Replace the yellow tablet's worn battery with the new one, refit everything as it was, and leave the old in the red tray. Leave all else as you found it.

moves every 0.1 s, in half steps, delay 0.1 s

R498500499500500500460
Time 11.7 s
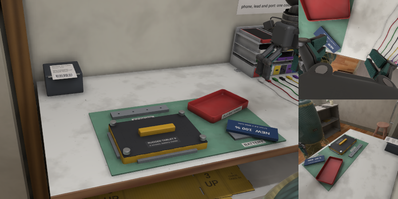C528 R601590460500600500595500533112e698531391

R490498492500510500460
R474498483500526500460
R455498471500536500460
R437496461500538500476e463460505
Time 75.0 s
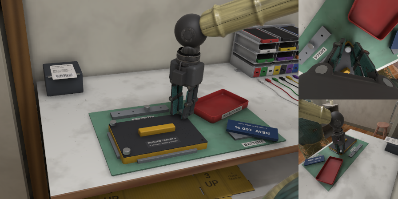C528 R532617454500600500564500423026e633509411

R500498500500598500481
R500500500501558498500e475474479
R500500500501508498500
R500500500500450500500
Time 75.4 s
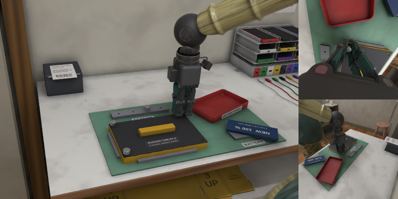C528 R532617454500600500525500403013e627503407

R500500500500408500500e539544534
R500500500500392500500
R500500500499390502500e541552536
R500500500500390500500e539554536
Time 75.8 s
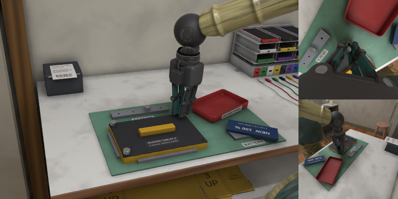C528 R532617454500600500585500447013e636513414

R500500500498392499500
R499500497498392499500e528550530
R499498497500392500500
R500498500499394502500e524546524
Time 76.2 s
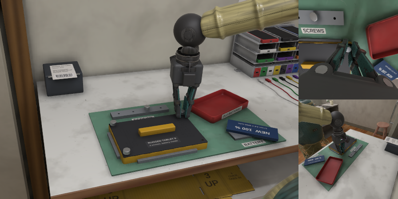C528 R532617454500600500596500527013e642523420

R498498499499394502500
R501498498500396500500e517542520
R499498497500396500500
R498500499499396502500e515538518
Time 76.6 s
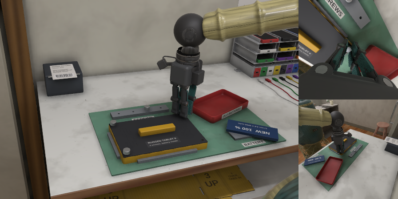C528 R532617454500600500547500588013e645532424

R498498499500396500500e513538517
R498498499500396500500
R501498498499398502500e510534514
R501498498500398500500
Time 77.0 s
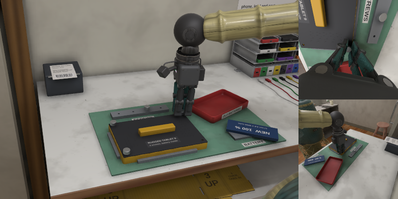C528 R532617454500600500470500595013e648540428

R501498498500396500500e506532513
R498498499500396500500
R498498499500396500500e505532512
R498498499500396500500
